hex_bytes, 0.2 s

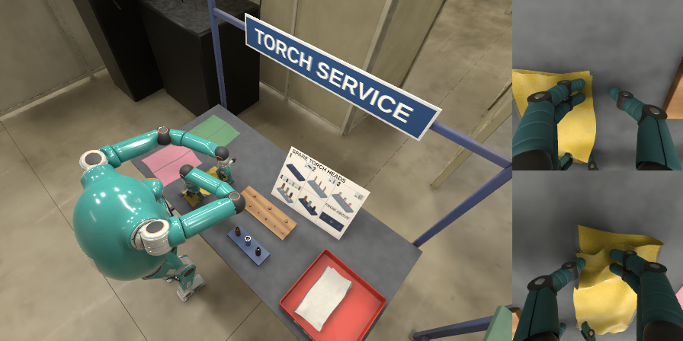R -324 1297 750, -1 100 1, -82 -1 58, 34, tips 0 -26 145, 12 25 147, -12 25 147. L -169 1297 856, 0 100 -1, 71 -1 -71, 35, tips 0 26 146, 12 -26 147, -12 -26 146. Base. Camera 2166, 0 82 58, 100 0 0

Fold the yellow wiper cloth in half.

81E8027FD8007FE854BB48008008008008008008008008007FD812800800800800BB0800800800800800800800800800800800800
